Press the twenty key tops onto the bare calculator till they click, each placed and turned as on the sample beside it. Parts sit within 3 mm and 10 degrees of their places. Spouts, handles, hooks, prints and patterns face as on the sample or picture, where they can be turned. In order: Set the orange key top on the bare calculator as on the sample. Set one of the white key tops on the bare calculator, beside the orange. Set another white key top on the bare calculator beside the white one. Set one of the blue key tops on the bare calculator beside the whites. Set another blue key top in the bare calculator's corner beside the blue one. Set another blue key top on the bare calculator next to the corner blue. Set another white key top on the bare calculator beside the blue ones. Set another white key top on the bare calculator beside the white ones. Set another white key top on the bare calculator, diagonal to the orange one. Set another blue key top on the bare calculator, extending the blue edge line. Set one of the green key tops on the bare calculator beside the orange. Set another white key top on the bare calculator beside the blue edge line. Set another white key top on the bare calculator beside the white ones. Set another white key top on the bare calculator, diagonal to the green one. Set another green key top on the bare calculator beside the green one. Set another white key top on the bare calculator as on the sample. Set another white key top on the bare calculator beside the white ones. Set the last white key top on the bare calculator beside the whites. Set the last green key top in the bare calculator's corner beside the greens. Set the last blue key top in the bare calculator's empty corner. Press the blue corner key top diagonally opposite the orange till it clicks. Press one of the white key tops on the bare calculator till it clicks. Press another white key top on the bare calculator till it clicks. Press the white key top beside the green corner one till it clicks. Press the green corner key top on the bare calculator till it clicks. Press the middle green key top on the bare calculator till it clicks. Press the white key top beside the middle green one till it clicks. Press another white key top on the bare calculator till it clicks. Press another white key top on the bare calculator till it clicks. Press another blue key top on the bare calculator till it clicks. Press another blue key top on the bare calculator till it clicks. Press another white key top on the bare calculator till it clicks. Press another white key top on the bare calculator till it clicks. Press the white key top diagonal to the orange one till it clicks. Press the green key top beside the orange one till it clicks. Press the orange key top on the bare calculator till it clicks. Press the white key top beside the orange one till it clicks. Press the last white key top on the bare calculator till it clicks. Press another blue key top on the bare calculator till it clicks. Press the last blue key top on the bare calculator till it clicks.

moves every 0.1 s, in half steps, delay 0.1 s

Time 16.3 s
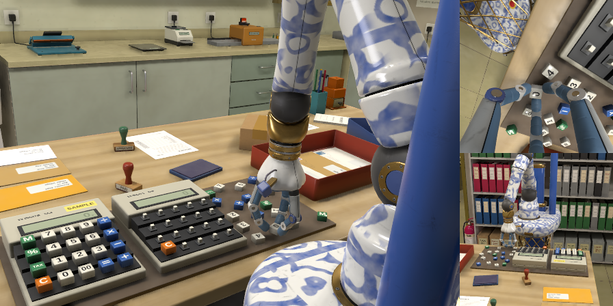C521 R529612444500600500445500584020t500482646i517510646m486508646e531479405

R403462449499522499500
R392470443497524500500i492494497m507497497
R391478441499526501500t500507497i491493496m508496496
R396488447499524501500t500508496i490492495m509496496
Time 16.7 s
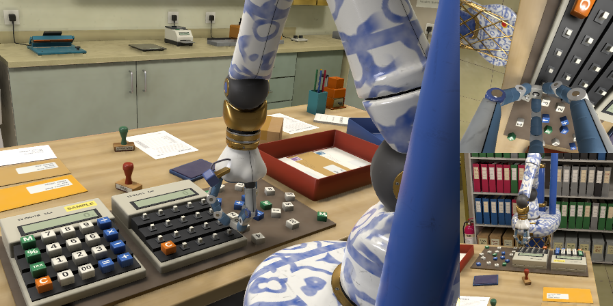C521 R507605433501600500460500592020t500482646i517510646m486508646e524475391

R405496450499522501500
R427500462499518501500e465512467
R452502474500512500500m508495496
R476506487t500507497i491494495m506496497
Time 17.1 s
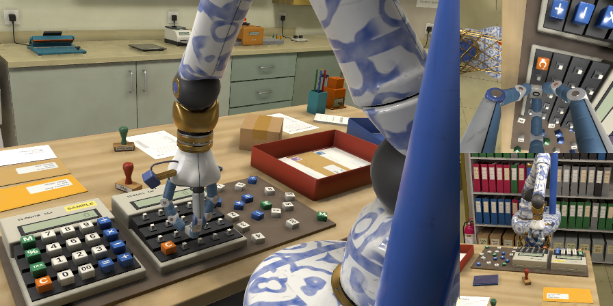C521 R490604424501600500474500596019t500483646i517509646m487508646e516477381

R492510497500502503500t500505498i493495496m504497498
hold
hold
hold
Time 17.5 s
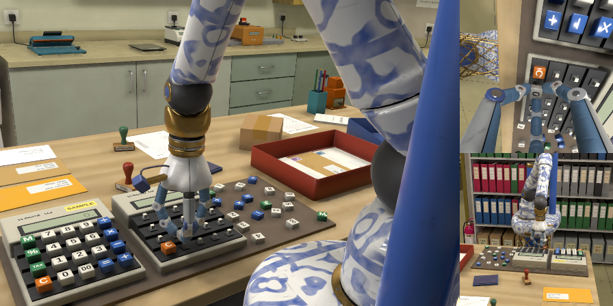C521 R487605423500600500476500597020t500482646i517510646m486508646e514479380

R503508503
R501516504
R500518503
R501514501t500504498i495496497m504498498
